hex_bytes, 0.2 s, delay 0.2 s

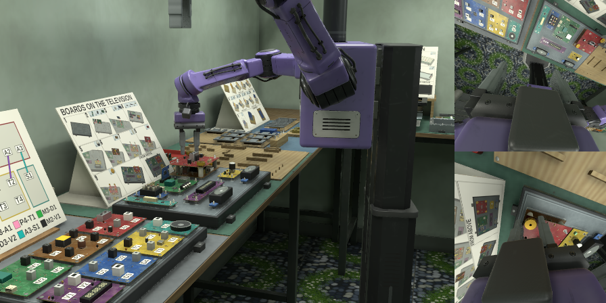R -118 381 1793, 0 100 0, 99 0 16, 33. L -106 -12 1342, 0 100 0, 13 0 99, 94. Base. Camera 1275, 0 21 98, 100 -1 0

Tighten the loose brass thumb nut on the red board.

8008008007F98042E1A5A800800800800800800000800800800
